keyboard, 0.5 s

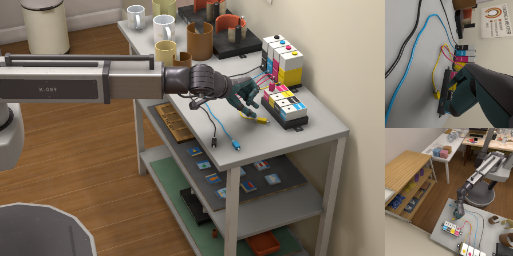R 170 1060 1525, 69 71 -15, 23 -2 97, 13, tips 15 25 122, 15 70 123, 6 36 86, -8 32 78, -18 32 70. Base. Camera 1105, 0 59 80, 100 1 0

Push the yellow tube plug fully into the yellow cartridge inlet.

> d3 f3 k1
